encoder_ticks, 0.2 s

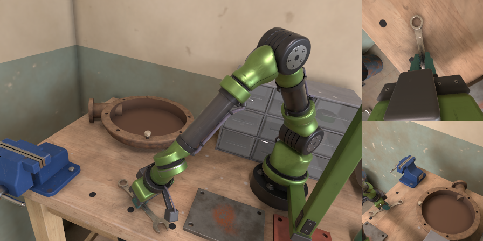R joints -50 35 -6 110 -48 39 94, 365 240 18, 37 -19 -91, -46 -89 0, 15. Camera 176 658 542, 22 -84 -50, -94 -33 13
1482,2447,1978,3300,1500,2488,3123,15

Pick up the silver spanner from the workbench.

1483,2442,1980,3300,1501,2493,3118,1
